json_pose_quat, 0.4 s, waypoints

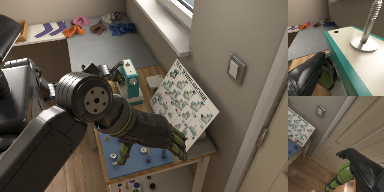R 360 -335 511, 0 0 -100, 100 0 0, 96, tips 15 -12 123, 21 106 124, 4 106 125, -13 107 122, -28 104 102. L 481 519 61, 53 -4 -85, -7 -100 0, 0, tips 18 -40 106, 20 -50 107, 6 -45 63, -10 -43 56, -22 -42 51. Base. Camera 261 -632 930, 22 73 -64, 96 -30 -1
{"right": {"position": [0.360, -0.335, 0.511], "rotation": [0.001, -0.708, -0.707, 0.000], "gripper": 0.096, "thumb": [0.015, -0.012, 0.123], "index": [0.021, 0.106, 0.124], "middle": [0.004, 0.106, 0.125], "ring": [-0.013, 0.107, 0.122], "little": [-0.028, 0.104, 0.102]}, "left": {"position": [0.481, 0.519, 0.061], "rotation": [0.010, 0.961, -0.034, 0.275], "gripper": 0.000, "thumb": [0.018, -0.040, 0.106], "index": [0.020, -0.050, 0.107], "middle": [0.006, -0.045, 0.063], "ring": [-0.010, -0.043, 0.056], "little": [-0.022, -0.042, 0.051]}, "base": [0.000, 0.000, 0.000]}

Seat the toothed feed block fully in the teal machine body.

{"right": {"position": [0.359, -0.335, 0.511]}, "left": {"position": [0.489, 0.520, 0.059], "rotation": [0.011, 0.961, -0.038, 0.275], "thumb": [0.019, -0.051, 0.100], "index": [0.022, -0.041, 0.101], "middle": [0.006, -0.044, 0.063], "ring": [-0.011, -0.043, 0.056], "little": [-0.021, -0.041, 0.051]}}
